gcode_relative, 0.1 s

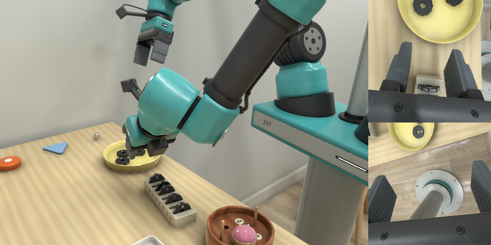R 489 -298 225, 39 26 -89, 5 -96 -26, 94. L 607 -76 86, -3 -64 -77, -100 3 1, 42. Camera 855 498 399, -48 -79 -38, -86 51 3

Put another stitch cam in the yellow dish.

T2 G91 G1 X-2.3 Y19.5 Z-0.9 A-1.1 B0.2 C0.0 S42.4
